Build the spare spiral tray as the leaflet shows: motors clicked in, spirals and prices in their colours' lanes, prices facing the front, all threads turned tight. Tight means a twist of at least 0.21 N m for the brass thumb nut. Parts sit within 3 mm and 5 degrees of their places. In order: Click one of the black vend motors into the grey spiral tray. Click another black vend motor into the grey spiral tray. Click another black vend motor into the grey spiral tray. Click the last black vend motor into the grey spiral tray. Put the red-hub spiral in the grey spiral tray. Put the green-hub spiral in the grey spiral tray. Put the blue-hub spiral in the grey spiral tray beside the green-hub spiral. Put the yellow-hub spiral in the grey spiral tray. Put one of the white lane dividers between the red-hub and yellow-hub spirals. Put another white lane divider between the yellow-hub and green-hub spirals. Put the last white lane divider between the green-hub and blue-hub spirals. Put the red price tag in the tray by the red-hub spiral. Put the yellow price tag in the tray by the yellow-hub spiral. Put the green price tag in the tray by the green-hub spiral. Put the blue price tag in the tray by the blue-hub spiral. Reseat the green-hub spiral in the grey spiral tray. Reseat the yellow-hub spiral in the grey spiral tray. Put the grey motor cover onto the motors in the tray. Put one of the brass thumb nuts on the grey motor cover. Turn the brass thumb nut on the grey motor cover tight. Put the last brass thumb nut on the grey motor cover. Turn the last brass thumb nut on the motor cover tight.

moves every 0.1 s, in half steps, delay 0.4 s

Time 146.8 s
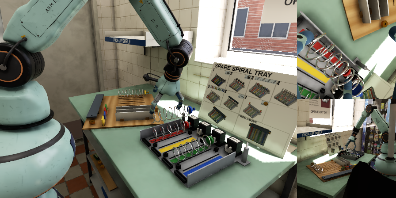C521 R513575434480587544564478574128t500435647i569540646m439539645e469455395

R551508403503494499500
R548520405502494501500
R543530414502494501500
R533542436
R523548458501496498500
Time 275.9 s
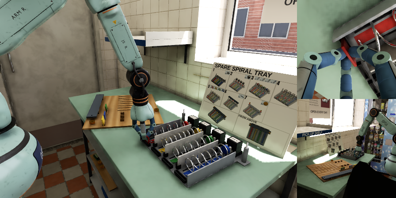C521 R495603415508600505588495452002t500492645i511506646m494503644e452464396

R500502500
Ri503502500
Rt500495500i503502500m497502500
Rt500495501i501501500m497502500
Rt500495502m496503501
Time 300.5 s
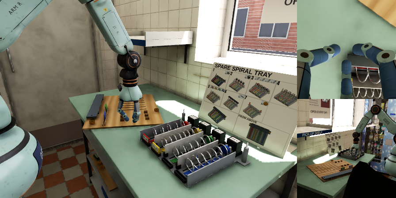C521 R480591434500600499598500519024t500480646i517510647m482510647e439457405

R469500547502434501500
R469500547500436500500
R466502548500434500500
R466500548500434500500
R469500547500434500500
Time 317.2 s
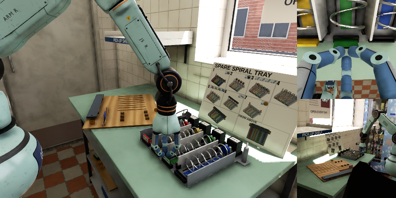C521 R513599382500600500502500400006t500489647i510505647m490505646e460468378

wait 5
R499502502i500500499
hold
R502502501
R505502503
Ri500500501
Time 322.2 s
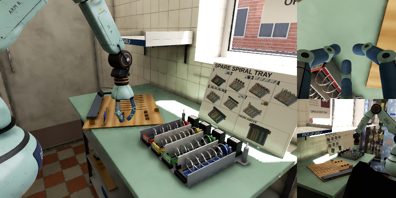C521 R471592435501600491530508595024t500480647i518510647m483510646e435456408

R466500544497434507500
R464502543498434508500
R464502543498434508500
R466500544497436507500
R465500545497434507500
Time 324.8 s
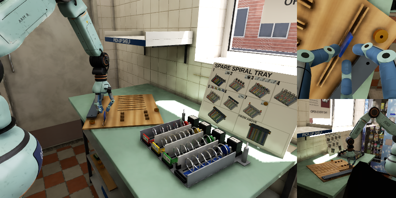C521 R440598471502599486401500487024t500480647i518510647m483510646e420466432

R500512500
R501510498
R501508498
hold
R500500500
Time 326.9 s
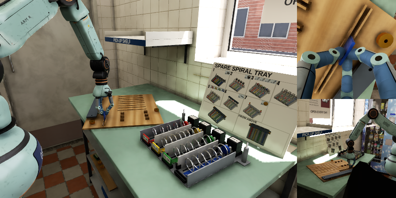C521 R440603471502599486401500487003t500489646i506505644m493505644e421468434

R518460476503540495500
R526480468501550494500
R531492464502560492500
R532498460503566490500
R533498458501566489500
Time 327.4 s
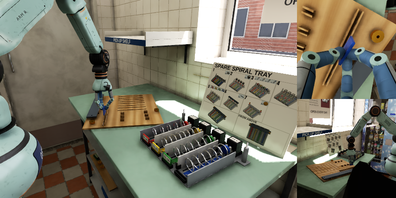C521 R441593469502599487400502499002t500489646i505505645m493505644e419463430

R533500458501566489500
R532500460503566490500
R531498457503568490500
R533498458503568490500
R533500458503568488500
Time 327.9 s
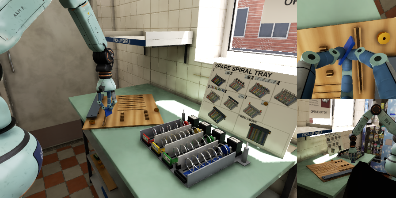C521 R450592458503599487417510554002t500489646i505505645m493505644e423458423

R533500458503568488500
R531498457504566491500
R533498458504568491500
R533498458505568489500
R533498458505568489500
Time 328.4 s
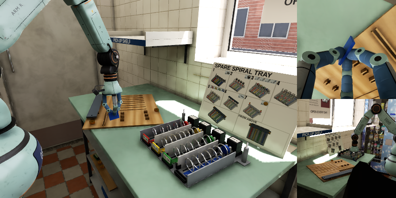C521 R458591448505599488461513591002t500489646i505505645m493505644e427456417

R533498458504568491500
R533500458504566491500
R533500458505566489500
R531498457505566489500
R531498457506568492500
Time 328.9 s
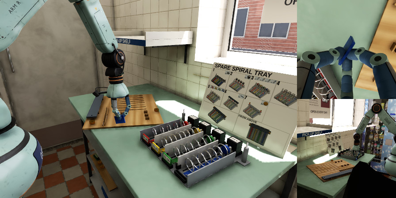C521 R468591436507599489530508595002t500489646i505505645m493505644e432455411

R533498458506568492500
R535498459507568490500
R532498460507566490500
R531498457506566492500
R533498458506568492500
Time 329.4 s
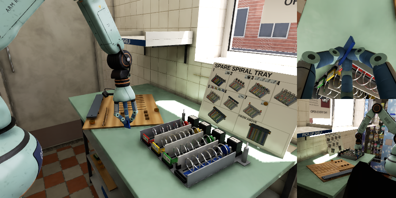C521 R477591425508599490581499559002t500489646i505505645m493505644e436454405

R533500458506568492500
R533500458507566490500
R533498458507566490500
R531498457508568493500
R531498457508568493500i492492494m509494494
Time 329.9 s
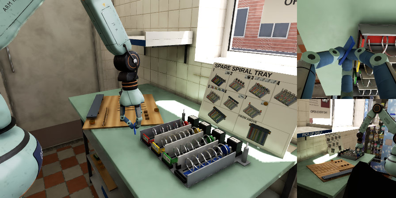C521 R486590414510599490600490499002t500489646i505505645m493505644e440454398

R533498458509566491500
R532500460509566491500
R533500458508568493500
R533498458508568493500
R533498458509568491500
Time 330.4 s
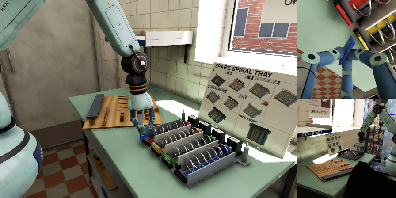C521 R495590402511599491579486440002t500489646i505505645m493505644e444455392

R533498458509566491500
R531498457508566493500
R532498456510568494500
R533500458511566492500
R533500458511566492500
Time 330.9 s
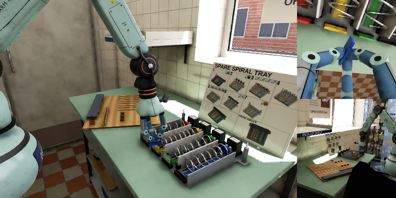C521 R505590391513599492526488404002t500489646i505505645m493505644e448456386

R533498458510566494500
R533498458510566494500
R531504459510564494500
R529508463510562494500
R527520466508554493500
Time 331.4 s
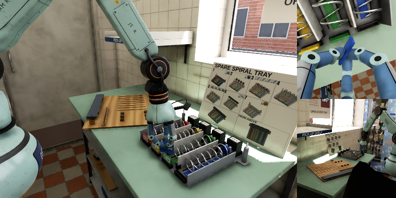C521 R513590381514599492470497405002t500489646i505505645m493505644e452458379

R521532475507542495500
R512534484504528497500
R506532492501514498500
R504522497
hold
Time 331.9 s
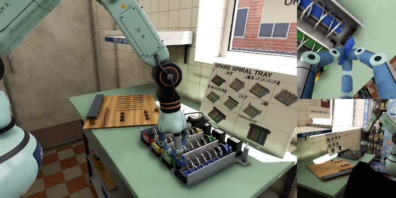C521 R522593370515599493420508440002t500489646i505505645m493505644e456463373

hold
hold
R499504502501502503500
R499508502
R499512502500502504500
R500512500501500503500
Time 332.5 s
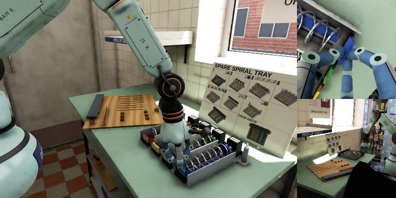C521 R523598368516599493415510449002t500489646i505505645m493505644e460468372

R500510500
R500510500
R500512500
R500512500i493493495m508493495
R500500500
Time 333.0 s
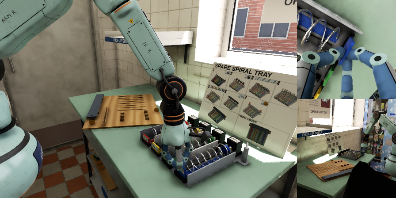C521 R523601368513599493414508450002t500489646i505505645m493505644e462470372

hold
hold
hold
hold
hold
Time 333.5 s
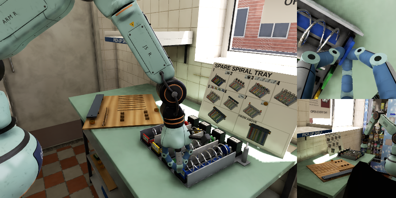C521 R523602368513599493414508450002t500489646i506505645m494505644e462471372

R500498500
R497492501
R497484501
R500488500
hold
hold
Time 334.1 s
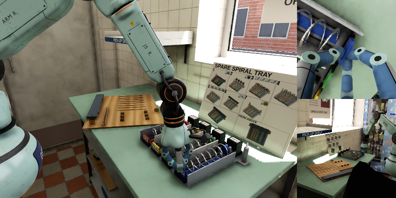C521 R523602368513599493414508450002t500489646i506505645m494505644e462470372

hold
hold
R500500500498500499500
R500502500497500496500
R500506500
R499510502
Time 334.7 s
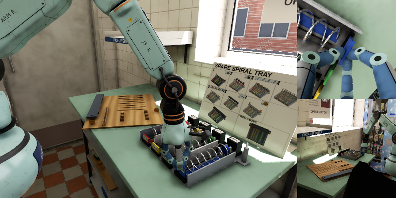C521 R523600368513599493414508450002t500489646i506505645m494505644e461469372

R500512500
R500512500
R500512500
R500512500
R500510500m509494494
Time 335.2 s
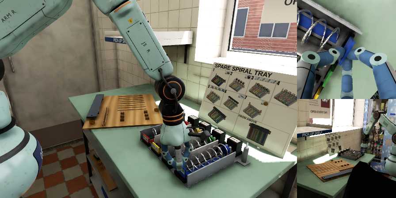C521 R523600368515599492414509450002t500489646i506505645m494505644e461469373

R500506500
hold
Rm508494495
hold
hold
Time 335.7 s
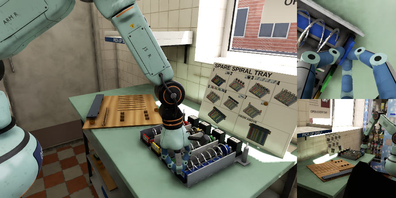C521 R523604368515599492414509449002t500489646i506505645m494505644e463472373

R500502500499502502500
R500504500501502503500
R500504500502502505500
R500504500502502505500
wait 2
R500496500
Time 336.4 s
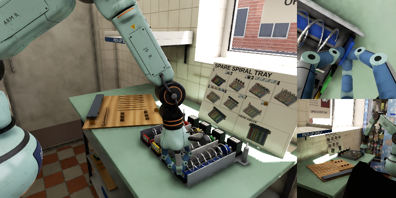C521 R523604368514599492414508450002t500489646i506505645m494505644e463472373

R500488500
R500482500
R498482499
R500488500
hold
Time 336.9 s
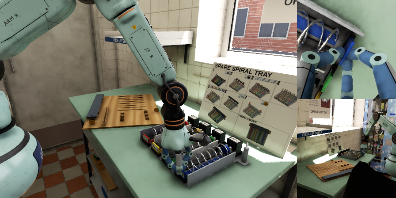C521 R523604369511599493413507451002t500489646i506505645m494505644e463472372

hold
hold
hold
R500500500499500497500
R500500500498498495500
